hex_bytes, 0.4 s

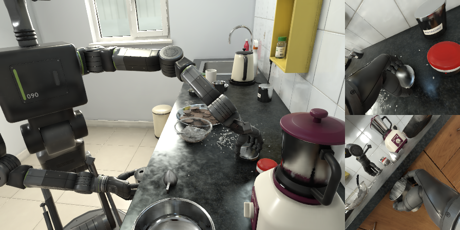R -138 557 654, 84 9 54, 54 0 -84, 68, tips 16 6 124, 21 88 126, 4 89 125, -12 89 122, -28 89 109. L 244 479 668, 2 100 1, -92 2 -38, 72, tips 15 -2 124, 21 -89 125, 4 -89 125, -13 -82 121, -28 -84 109. Camera 1410, -3 42 91, 100 6 0

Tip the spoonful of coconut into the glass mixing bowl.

80080080080080080070F8008008008008008008008008008008008008008008008077FE8047F58087F367E800800800800800800800800800800800800800800800
